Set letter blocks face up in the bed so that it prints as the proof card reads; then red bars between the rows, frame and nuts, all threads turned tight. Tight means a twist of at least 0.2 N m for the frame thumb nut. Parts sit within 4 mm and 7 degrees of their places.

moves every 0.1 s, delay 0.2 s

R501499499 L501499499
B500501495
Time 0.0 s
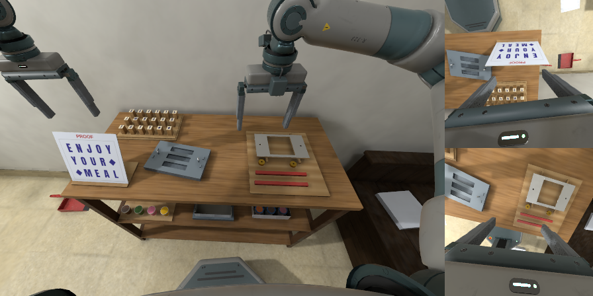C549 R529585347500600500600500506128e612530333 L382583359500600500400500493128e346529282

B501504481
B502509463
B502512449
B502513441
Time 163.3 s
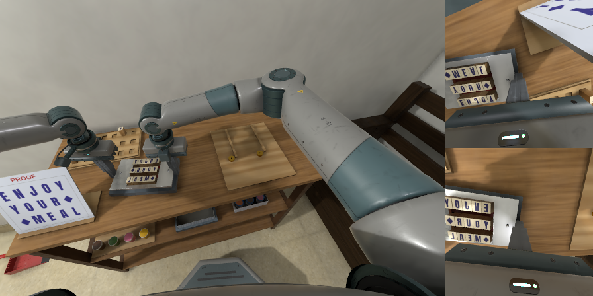C549 R454640342501600500600499506000e537556346 L395640338499600500400499493000e341550276

R507481500e507499502 L494482498e497492494
R506469499500500500510e506480502 L498470499e499487496
R511457498500500500507 L508464501500503500500
R522452497500501500508 L521465503500507500510
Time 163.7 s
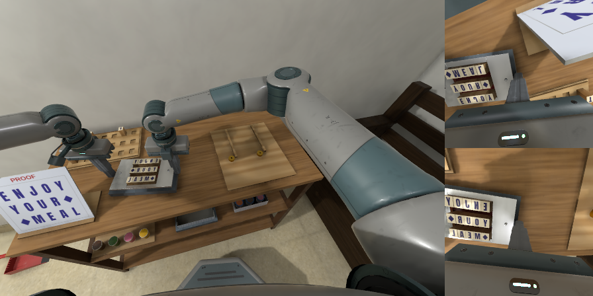C549 R456635342500600500600500507003e540553347 L393636338500600500400500493000e341548274

R541453495500502500500 L543474507500512500508
R559457493500503500509 L563483511500516500504
R573462491499504500500 L579492514499519500500e536491564
R580465490499505500509 L586496516500520500505e544492569
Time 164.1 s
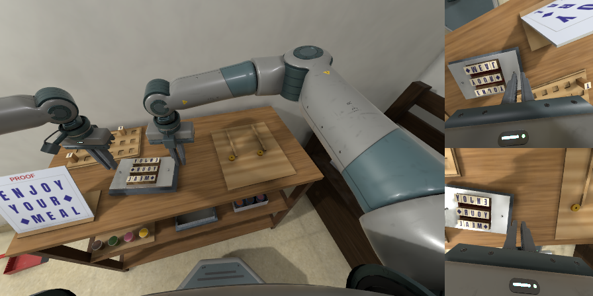C549 R467620341500600501600500505020e551542348 L404626340500600501400500504012e344544282

R582468489499505499500 L588499516500520500500e551493570
R582469489499505499508 L589499515500520500506e558496569
R582469489499504499500 L589500515500520500500e563498566
R583469489499504499509 L589500516500520499505e569499562
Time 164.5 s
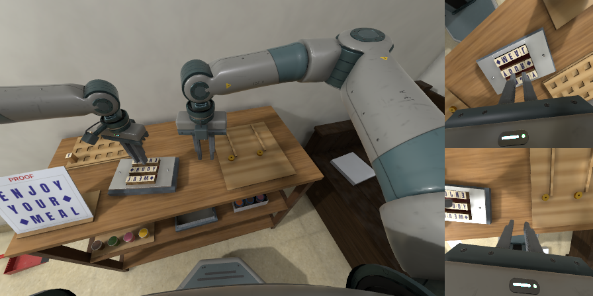C549 R492609338499600501600501500037e576534346 L431625346500600500404500527023e359541304

R584470489499505499500 L590500516500520499500
R584470489500505499508e581486462 L590499516501520499506
R583470488500505499500e580489456 L590499516501520499500
R582470488499504499509e579491450 L589499516501520500505
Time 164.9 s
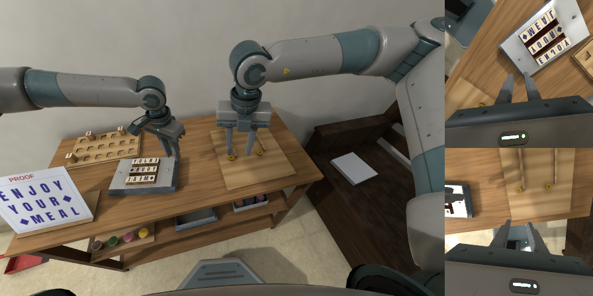C549 R518599335499600501600501495054e603529337 L460626351500600499412500548034e382540324

R582469488499504499500 L589499516501520500500
R582469489499505499508 L587501515501519499504
R582470489499505499500 L578509513500516499500e575512521
R582470489499505499509 L566517512501513499500
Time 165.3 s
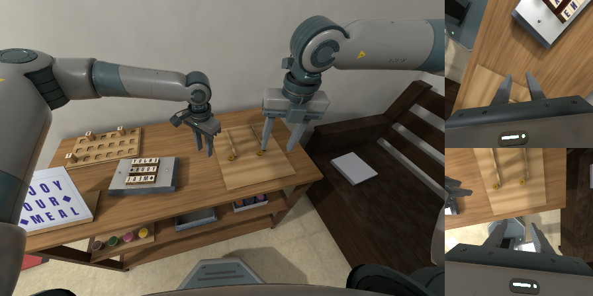C549 R545589332499600501599501490071e629527319 L489626357499600500425500566043e408542336

R581470489499505499500 L545526508501508499500
R581469489500504499509e548510431 L526530505
R581469489500504499500 L511523502
R580469489500504499508
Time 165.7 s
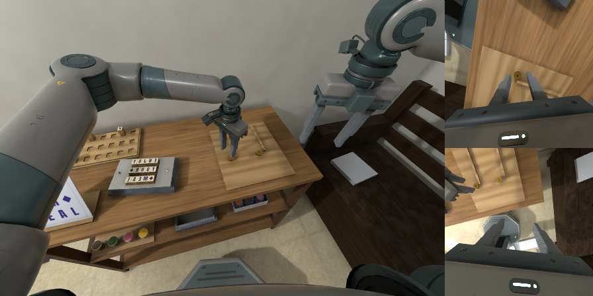C549 R571580329499600500599501485089e647530297 L506633360499600499433500574043e425547340

R580470489499505499500 L500504500
R577471489499505499504
R563476491
R548482492499503498500e510506472
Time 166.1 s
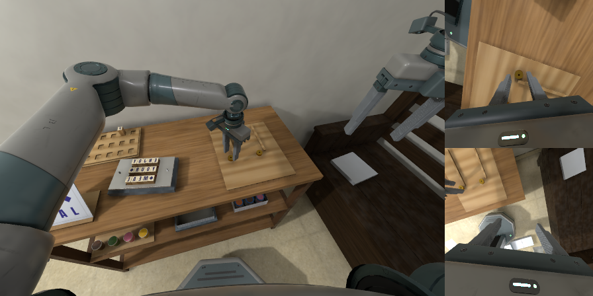C549 R597570327499600501598502480101e658535277 L507636361500600500433500574043e427550340

R531488495e506501482
R517493497e503498490
L499499499
hold
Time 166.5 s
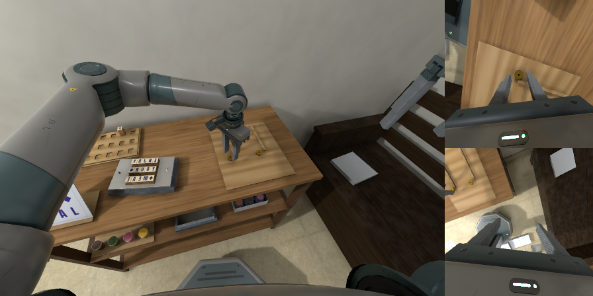C549 R610566325499600500597501477101e661537269 L507636361500600500433500574043e426550340

R500499499500500500500
R499498499
L499500499500502500500
L500506499500506500500
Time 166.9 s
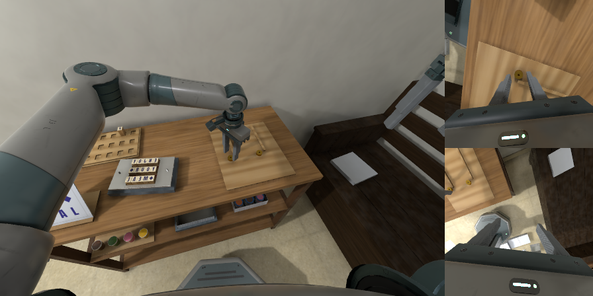C549 R611566325500600500597500477101e661537269 L507637361500600500433500574043e427550340

L501512500500510500495
L501517499500509500500
L500517499
L499512499
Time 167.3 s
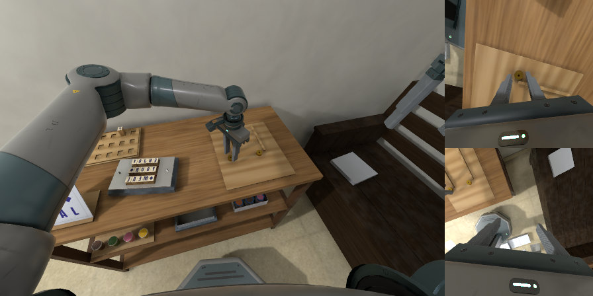C549 R611566325500600500597500477101e661537269 L508640361500600500439500580038e427552340

hold
hold
L499500499500500500479
L499499499
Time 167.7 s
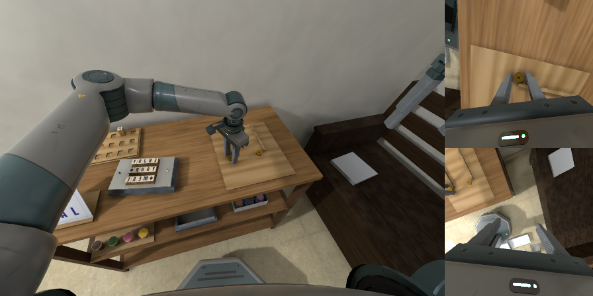C549 R611566325500600500597500477101e661537269 L508643361500600500441500581038e428554340

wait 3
L499499499500500500490
hold
hold
L500484499
Re500501501 L498468499501498500500e497479500
L490454497501491500500e489469499
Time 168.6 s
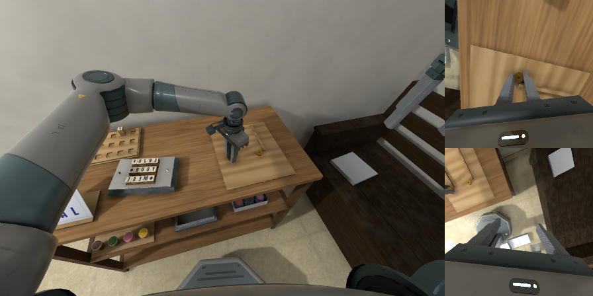C549 R611566325500600500597500477101e661537269 L507643361500600500441500581025e428554340

L477451495500481500500e476467496
L457461490499467500500e458473492
L438475486499455500500e442482487
L424486483499447500500e430487481
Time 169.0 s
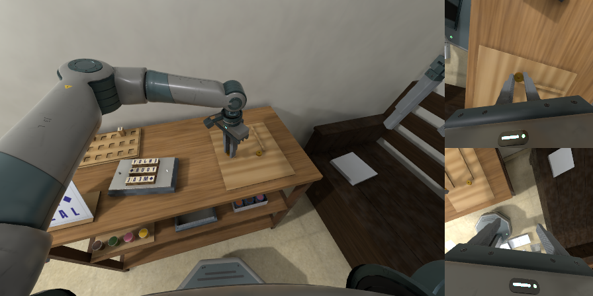C549 R610566325499600500597500477101e661537269 L503630360500600501431499573025e420544339

L416494481500443500500e422491474
L413498480499442500500e420496468
L412499479499442500500e421496462
L412499480499442500500
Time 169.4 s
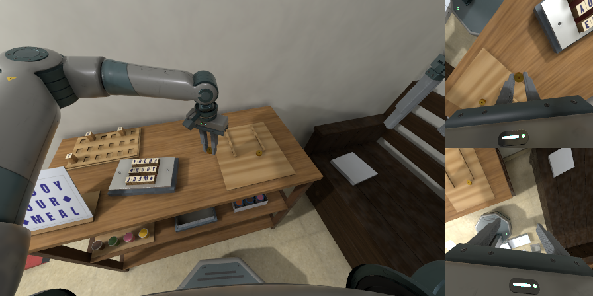C549 R611566325500600500597500477101e661537269 L480625355500600501402500522025e396540331

L411500480499442500500
L411501480499442500500
L411500480499442500500e433501441
L411499480500442501500
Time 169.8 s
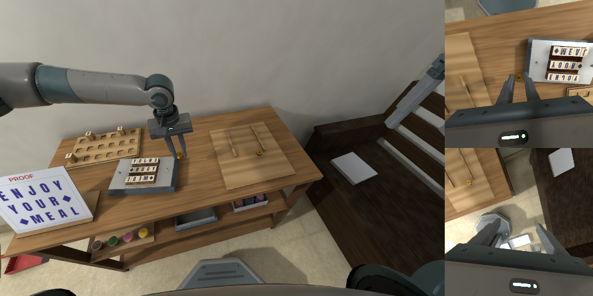C549 R611565325499600500597500477101e661537269 L451625349501600500409501458025e371540316

L412499480500443501500
L414501480499451501500
L420503481499461500500
L436509484500476500500e470508450
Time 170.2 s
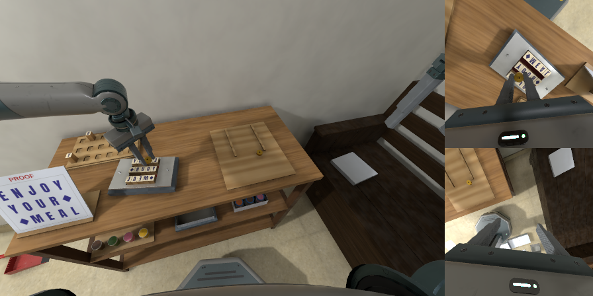C549 R611565325499600500597500477101e661537269 L423625343500600500453501412025e351541294

L455513489500488501500
L475511494
hold
L496502498
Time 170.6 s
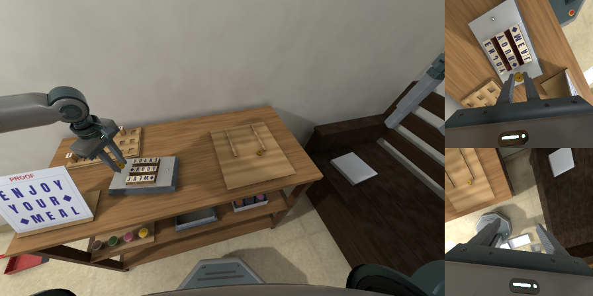C549 R611565325500600500597500477101e662537269 L403628339501600500479500402025e343543281

hold
hold
hold
L500501499
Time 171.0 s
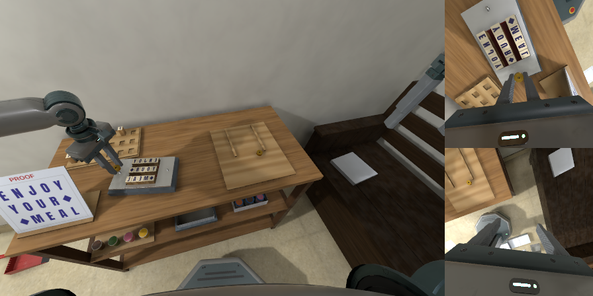C549 R611565325500600500597500477101e662537269 L401629339500600500479500402025e342544280

L500503500
L500505500
L499506499
L499506499500498500500
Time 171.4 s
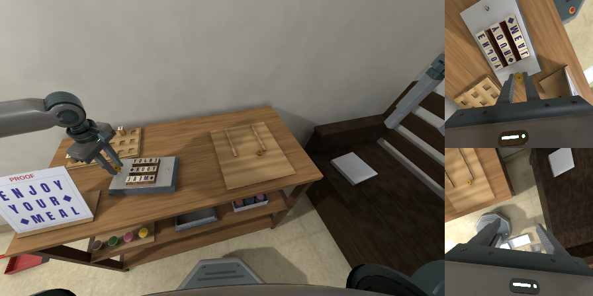C549 R611565325500600500597500477101e662537269 L401630339500600500479500402025e342544280

L499506499500491500500
L499505499501484499500
L500503500501480499500
L500502499501478500500
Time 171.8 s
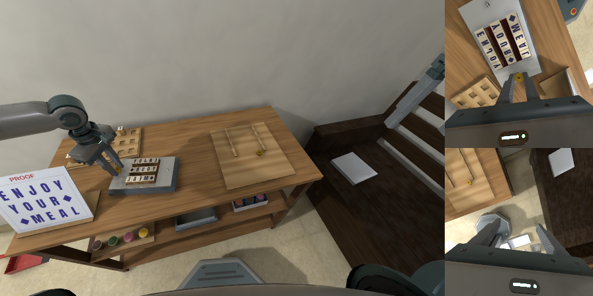C549 R611565325500600500597500477101e662537269 L401632339500600500487500401025e342545280

L500502499500477500500
L500503499500477500500
L500503499500477500500
L500503499500480500500
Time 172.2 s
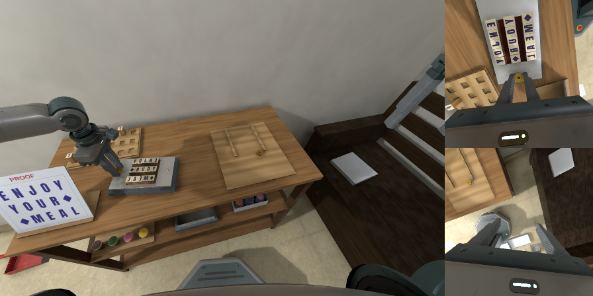C549 R611565325500600500597500477101e662537269 L401633339500600500513500401025e342546280

L500501499500486500500e501499502
hold
hold
L499501499
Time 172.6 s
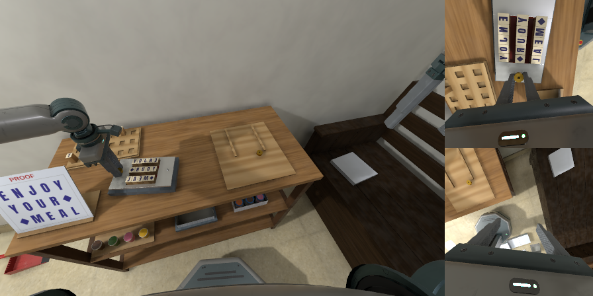C549 R611565325500600500597500477101e661537269 L401634339500600500529500404024e342546280

hold
L499501499500499500500
L499501499500515500500
L499501499500538500500
L499501499500558500500e502498503
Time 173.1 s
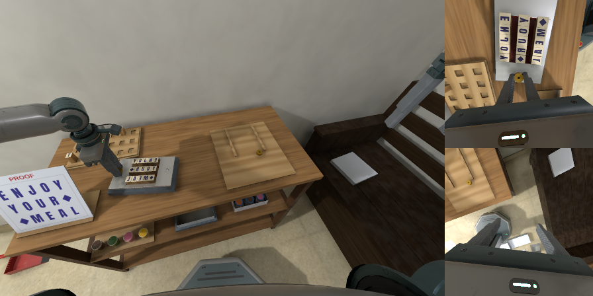C549 R611565325500600500597500477101e661537269 L401634339500600500529500404024e342546281

L499501499500569500500
L499501499500573500500
L499501499500574500500e501497502
L499501499500574500500
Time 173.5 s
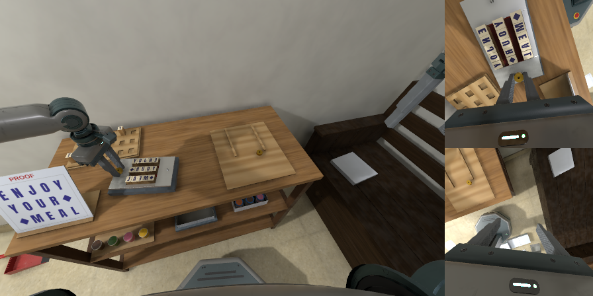C549 R611565325500600500597500477101e661537269 L401634339500600500469500405024e342546281

L499501499500574500500
L499501499500575500500
L499500499501575500500e502499502
L500500499501575500500
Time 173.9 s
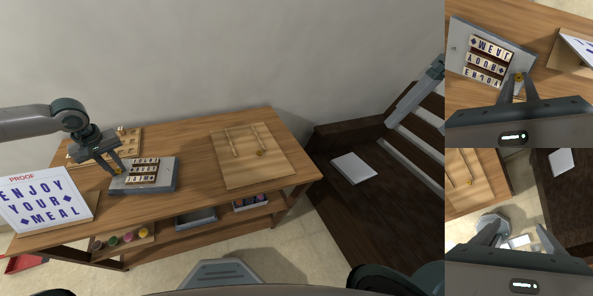C549 R611566325500600500597500477101e661537269 L401634339500600500409500458024e342545281

L500500499501575500500
L500500499501575500500e502498503
L499500499501575500500
L499500499500574500500
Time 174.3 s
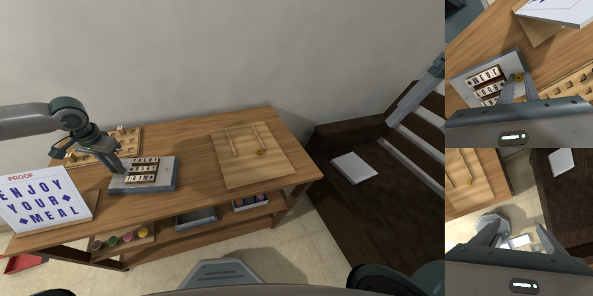C549 R611564325500600500597500477101e661536269 L401633339500600500408500540024e343544281

L499500499500574501500e502498504
L499500499500574501500
L499500499501574500500
L499500499501574500500e501498501
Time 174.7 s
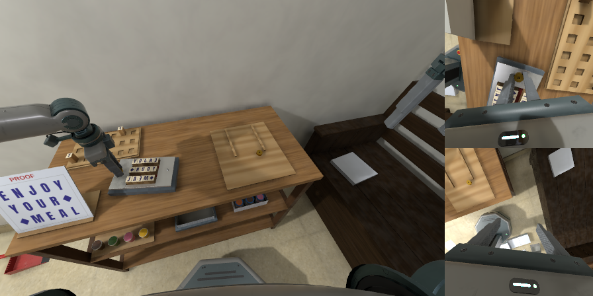C549 R611566325500600500597500477101e661537269 L401635339500600500469500595024e343545281

L499500499501574500500
L499500499501574500500
L499500499501573500500
L499500499501573500500e501498501
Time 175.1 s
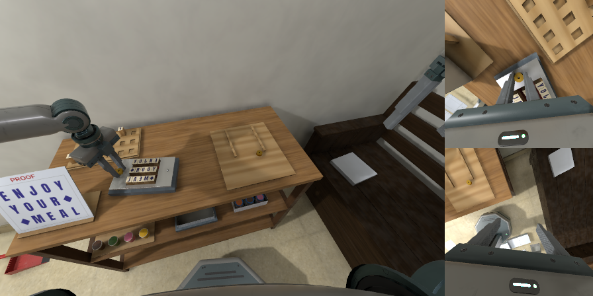C549 R611566325500600500597500477101e661537269 L401634339500600500549500587024e343544281

L499500499501574500500
L499500499501574500500
L499500499501574500500e501498501
L499500499501562500500
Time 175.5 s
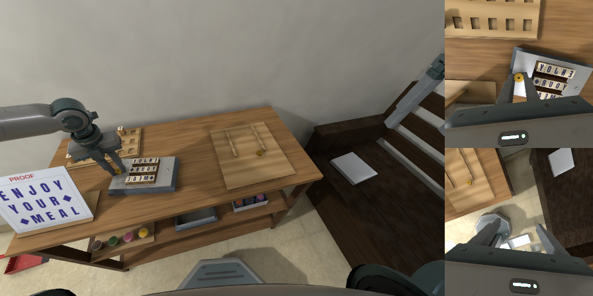C549 R611565325500600500597500477101e661537269 L401634339500600500597500522024e343543281

L499500499500546500510
L499500499500528500509
hold
L500499500500489500500
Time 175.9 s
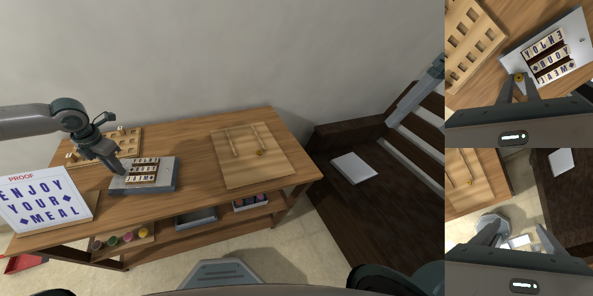C549 R611565325500600500597500477101e661537269 L401634339500600500591500458034e343543281

L501499499500462500500
L501499499500442500500e500500501
L500499499500432500500
L500499499500428500500
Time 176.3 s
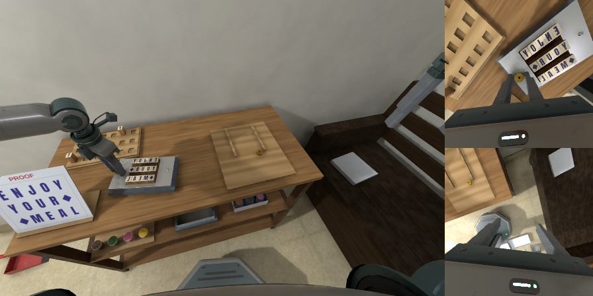C549 R611565325500600500597500477101e661537269 L401634339500600500596500473033e343543281

L500499499500426500500e501500502
L500499499500426500500
L500499500500426500500
L500499500500426500500e501501502
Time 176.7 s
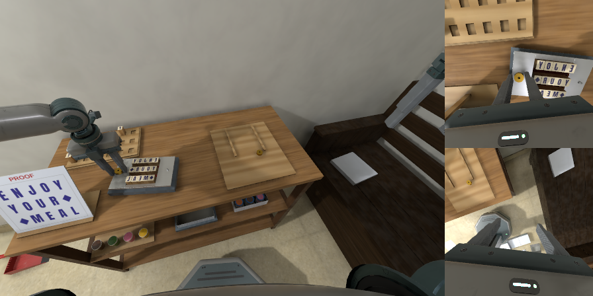C549 R611565325500600500597500477101e662537269 L401634339500600500586500551033e343543281

L499499500500426500500
L499499499500426500500
L499499499500426500500e500500500
L500500499500427500500
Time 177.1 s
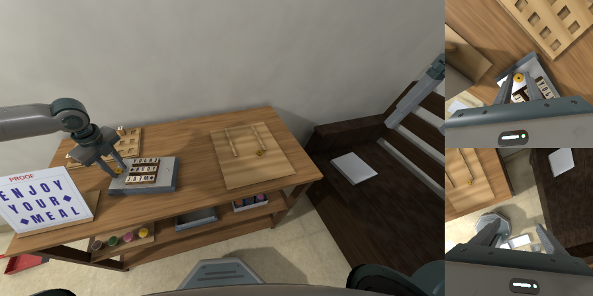C549 R611565325500600500597500477101e662537269 L401634339500600500520500598033e343544281

L500499499500427500500
L500499499500426500500e500500501
L500499499500426500500
L500499499500426500500
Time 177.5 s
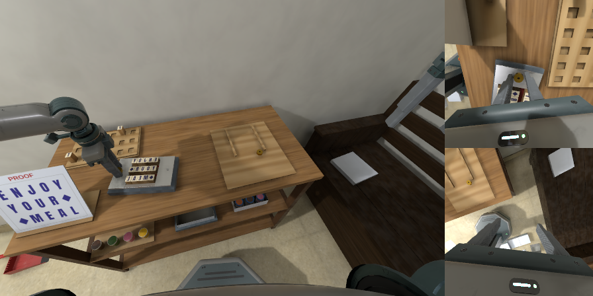C549 R611565325500600500597500477101e661536269 L401633339500600500441500581033e343544281

L500500499500426500500e500501501
L500499500500426500500
L500499500500426500500
L500499499500427499500e500500500
